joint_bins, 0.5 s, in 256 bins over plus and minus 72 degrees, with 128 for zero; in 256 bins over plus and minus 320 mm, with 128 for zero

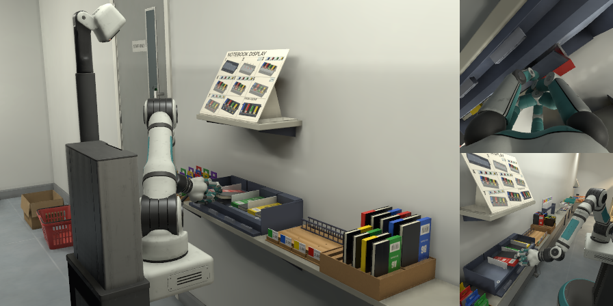R joints -62 39 100 -99 50 140, 544 506 87, 91 9 -41, 42 -4 91, 18, tips 0 -6 145, -15 4 116, 10 20 144, -10 21 145, 20 7 91. Torso joints 559. Base. Camera -464 -1158 637, 53 82 -19, 84 -55 -2

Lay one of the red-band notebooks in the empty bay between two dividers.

127 133 128 124 131 135 7 128 128 128 128 128 128 129 128 128 127 128 128 128 128 128 128 128 128 128
